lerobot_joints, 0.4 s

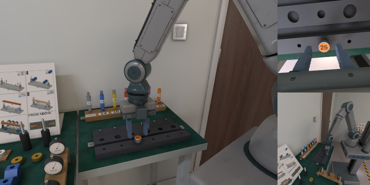R joints -20 28 9 127 -10 26 54, 411 181 56, 0 0 -100, -30 -95 0, 47. Torso joints 518. Base. Camera 12 471 392, 76 -55 -35, -59 -81 1
{"j1.pos": -19.7, "j2.pos": 28.3, "j3.pos": 8.8, "j4.pos": 126.6, "j5.pos": -9.6, "j6.pos": 25.9, "j7.pos": 53.7, "grip.pos": 43, "t1.pos": 518.1, "forward.pos": 0.0, "left.pos": 0.0, "turn_left.pos": 0.0}

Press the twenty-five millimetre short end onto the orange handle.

{"j1.pos": -20.1, "j2.pos": 30.0, "j3.pos": 8.3, "j4.pos": 126.6, "j5.pos": -9.9, "j6.pos": 24.2, "j7.pos": 53.9, "grip.pos": 43, "t1.pos": 518.0, "forward.pos": 0.0, "left.pos": 0.0, "turn_left.pos": 0.0}
